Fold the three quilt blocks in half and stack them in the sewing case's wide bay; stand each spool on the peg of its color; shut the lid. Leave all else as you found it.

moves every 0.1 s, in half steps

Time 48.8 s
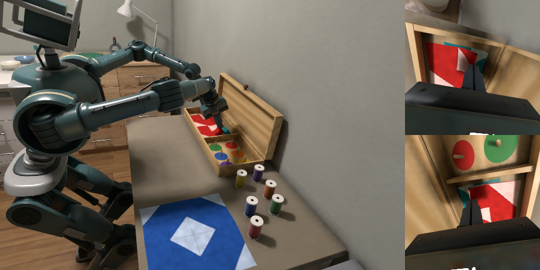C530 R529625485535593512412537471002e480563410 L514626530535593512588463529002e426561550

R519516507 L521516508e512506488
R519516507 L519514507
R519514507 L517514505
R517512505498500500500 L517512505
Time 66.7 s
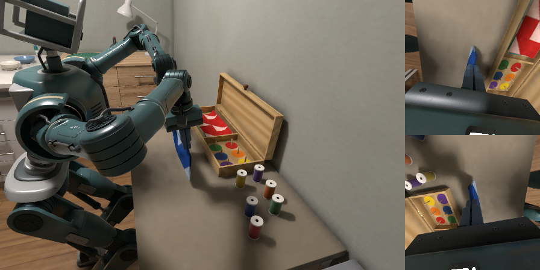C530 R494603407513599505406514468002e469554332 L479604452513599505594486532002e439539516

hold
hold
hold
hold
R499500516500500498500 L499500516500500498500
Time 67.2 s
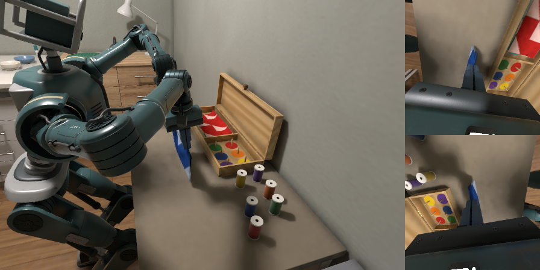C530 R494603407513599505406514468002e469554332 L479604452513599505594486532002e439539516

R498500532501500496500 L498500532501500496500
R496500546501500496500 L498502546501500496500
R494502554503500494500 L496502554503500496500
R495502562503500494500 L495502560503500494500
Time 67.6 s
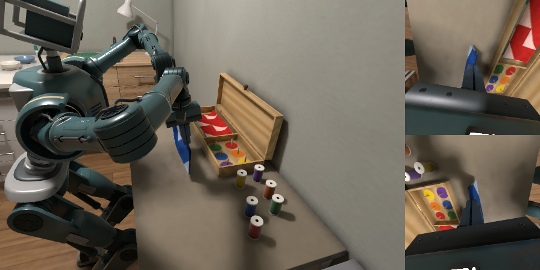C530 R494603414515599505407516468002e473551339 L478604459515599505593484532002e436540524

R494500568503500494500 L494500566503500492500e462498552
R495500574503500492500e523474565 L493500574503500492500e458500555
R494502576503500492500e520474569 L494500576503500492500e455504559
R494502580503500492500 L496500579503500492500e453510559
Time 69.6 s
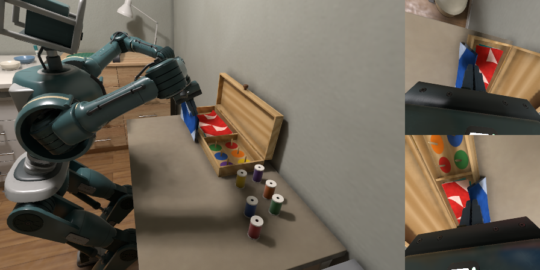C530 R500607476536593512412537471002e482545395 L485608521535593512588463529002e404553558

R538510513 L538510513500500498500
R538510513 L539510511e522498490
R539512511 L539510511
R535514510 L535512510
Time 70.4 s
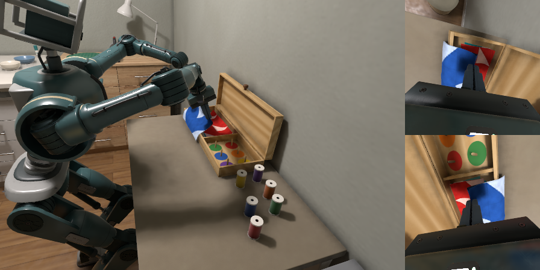C530 R515613481535593512412537471002e483553401 L499614526536593512588462529002e414555554

R527520509 L527518509
R525520509 L527518509
R525520509 L525520509
R523520508 L523520508
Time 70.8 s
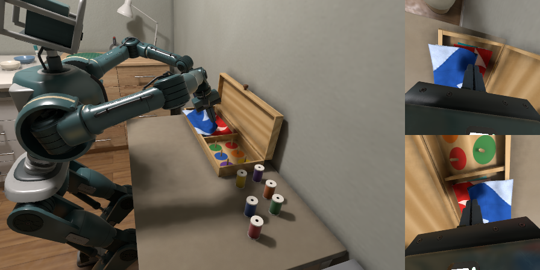C530 R520617483536593512412537471002e484557404 L505618528536593512588462529002e418558552

R523520508 L523520506
R523520508 L523520506e518504489
R523520508 L523520508
R521518506 L521518508
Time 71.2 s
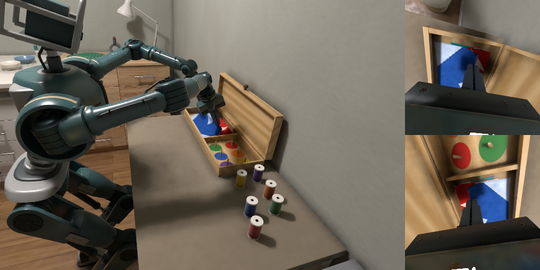C530 R525621484535593512412537471002e484561407 L509622529536593512588462529002e422559550

R519518505 L519518507
R519518505 L519516505
R519518505 L519518505
R519518505 L519516507
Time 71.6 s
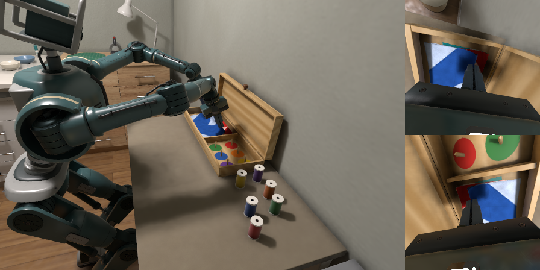C530 R529625486535593512412537471002e484565409 L514626531536593512588462529002e425562549

R517514507 L519516505
R515514507 L517514505
R515512505 L513512504
R514512502 L513512504
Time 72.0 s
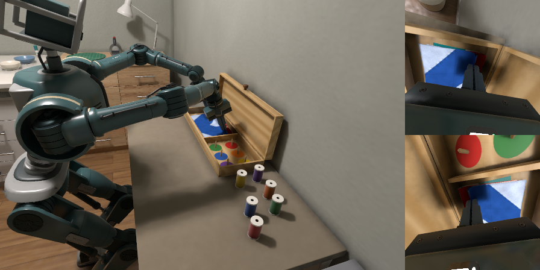C530 R533628487536593512412538471002e483568412 L518629532536593512588462529002e428564547

R511512504 L513510504
R511510504 L511508504
R509506504 L508506503
L504504501
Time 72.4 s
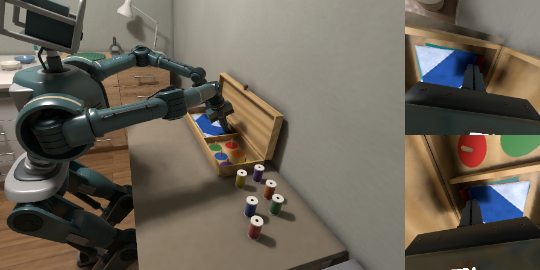C530 R535630488536593512412538471002e482570414 L520631533536593512588462529002e430566546

hold
hold
hold
R502498500498500500510 L502498500498500500510
R502496500498500500518 L502496500498500500518
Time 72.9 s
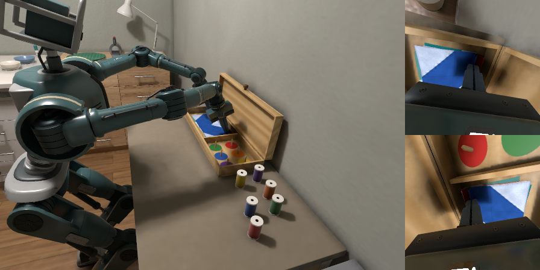C530 R536630488536593512412538471004e482571415 L520631533536593512588462529002e430566546

R500496502500500500500 L502496500500500500500
R500494500500500500509 L500494500500500500520
R500492500 L500492500
R500490500 L500490502500500500522
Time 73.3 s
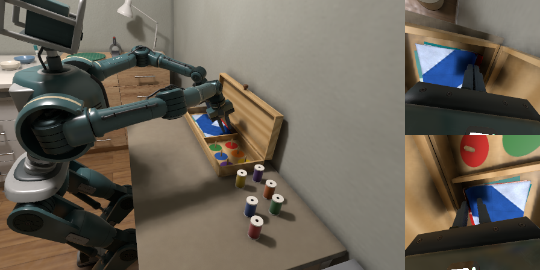C530 R536629488536593511412538471022e482570415 L521630533536593511588463529005e430566546

R498486500 L500486500
R498484500500500500505 L496484499500500500513
R491478496 L489478496
R481472495500500502503 L481472495500500502503e487476506
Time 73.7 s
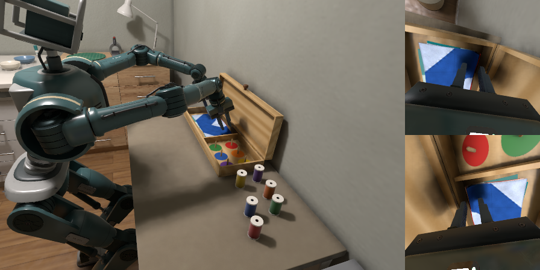C530 R535625488536593511412537471027e482568414 L520626533536593511588463529027e429564546

R473464491 L473466491
R468462488500500502503 L467464490499500504503
R466464488499500504500 L464464487
R468464488499500504503 L466464488499500504503
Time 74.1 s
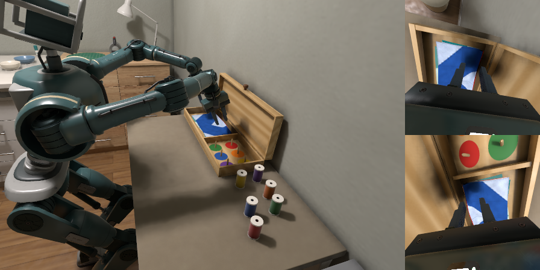C530 R528618485534593511411536471033e483561409 L513619530534593511589464529033e424559549

R471470491 L471470491
R477478494500500502500 L477476494
R487488496 L487486496
L496496499
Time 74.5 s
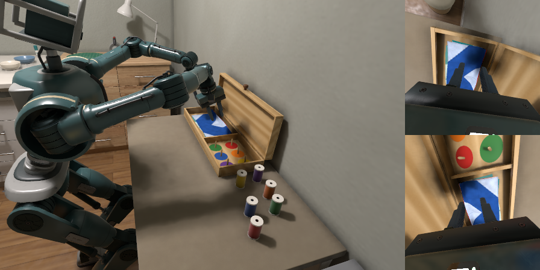C530 R523613484533594511411535470036e483557406 L508613529533594511589465529036e421556550

R500500500
hold
R500498498500500500503 L498500500
R498496479498494500500 L488498500500500502500
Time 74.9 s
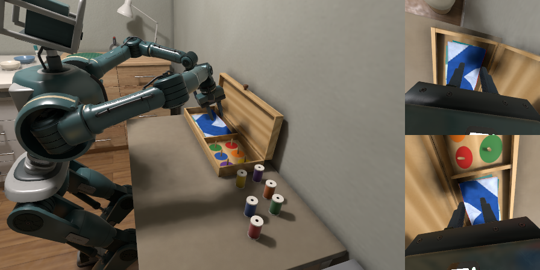C530 R523613484533594511411535470036e483557406 L508614529533594511589466529036e420556550

R495494459496488499500 L475494502
R495490438494482499500 L465490502499500504500
R493486426492478499503e509478424 L459488503
R493486415490476498500e505474416 L453486504497500504500e463490516
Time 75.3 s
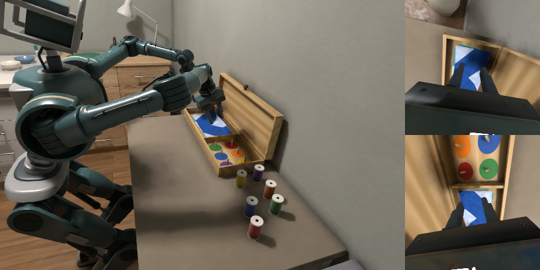C530 R522611472533594511416534458042e485553393 L501612529531595510590468529036e416556553

R492486409490474498500 L446486505497500506500e460490517
R493486405491472496500 L442486506499500506500e458494519
R495486404489470496504 L438486505499500506500e454498520
R499488404488472498500 L434484504499500506500e452498518
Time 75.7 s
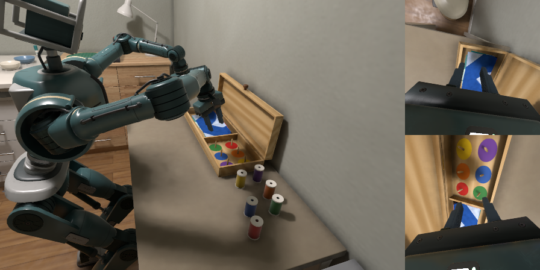C530 R520608451533594511428533439046e485550372 L489609530527596509591471530036e406554557

R502492407490472498500 L434482504497500508500
R508498408490472498500 L436482505497500508500
R515500407488472498503 L436484505499500506500
R519502404488472498500 L434484506499500506500
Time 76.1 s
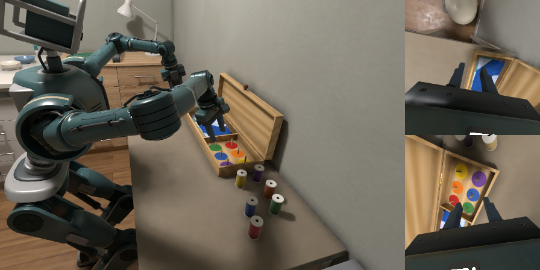C530 R522606431533594511443529423049e481552354 L475605531523597507592475530036e395555561

R522502402488470498500 L436484507499500506500
R522502400489470496500e466516427 L442484504499500506500
R522502400489470496500 L447486503499500506500
R524502403489470496500 L451488503499500506500
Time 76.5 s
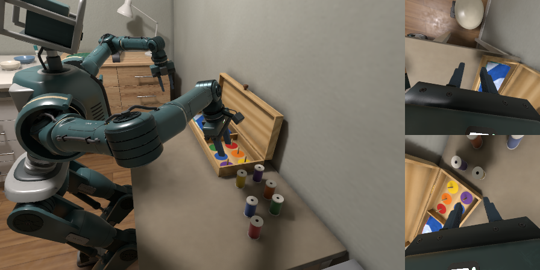C530 R527607410533594511462524410049e474556337 L462602532520598507593479531036e386558564

R523504405488470498503 L455490504497500506500
R525504407488470498500 L463490503
R524504409488472498500 L469492503499500504500
R523508415489472496500 L482496501
